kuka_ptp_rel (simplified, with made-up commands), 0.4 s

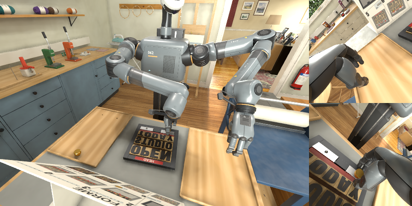R joints 86 11 -78 74 116 -94 -108, 432 126 46, 9 2 -100, -99 -13 -9, 35, tips 16 20 124, 26 73 124, 6 72 125, -13 40 67. L joints 44 113 -64 129 63 -34 52, 513 388 113, 0 0 -100, -100 1 0, 39, tips 16 -18 124, 26 -74 125, 6 -75 125, -13 -40 66. Torso joints 657. Base. Camera 945 200 538, -80 -23 -55, -29 96 2

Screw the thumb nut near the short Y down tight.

R: PTP_REL {A1 -0.02, A2 0.06, A3 0.02, A4 0.08, A5 -0.01, A6 0.01, A7 0.02}
R: GRIP(28.5)
R: SET_thumb({thumb_x 0.9, thumb_y 5.9, thumb_z 0.0})
R: SET_index({index_x 0.2, index_y -4.1, index_z 0.0})
R: SET_middle({middle_x 0.0, middle_y -4.2, middle_z 0.0})
L: GRIP(39.1)
